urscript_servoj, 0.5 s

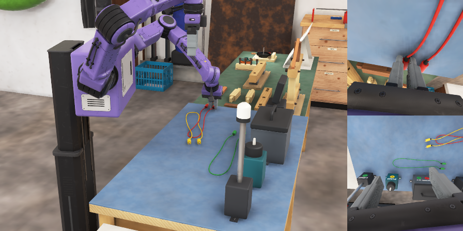R joints 155 37 63 98 96 126 -172, 395 -151 1278, 0 0 -100, 0 100 0, 94. L joints 122 59 29 110 -84 -83 155, 466 424 867, 8 44 -90, -98 19 0, 13. Torso joints 765. Base. Camera 496 -1659 1610, -10 93 -36, 99 11 0
servoj([2.7055, 0.6428, 1.0997, 1.7022, 1.6725, 2.2063, -2.9934]) # right
rq_move(0) # right
servoj([2.1355, 1.0326, 0.5074, 1.9167, -1.4740, -1.4509, 2.6999]) # left
rq_move(218) # left
set_torso([0.765])
set_base([0.000, 0.000, 0.0000])

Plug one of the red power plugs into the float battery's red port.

servoj([2.7062, 0.6455, 1.0987, 1.7036, 1.6719, 2.2063, -2.9944]) # right
servoj([2.2265, 1.0357, 0.5463, 2.0033, -1.4175, -1.5344, 2.6495]) # left
rq_move(255) # left
set_base([0.000, 0.000, -0.0002])
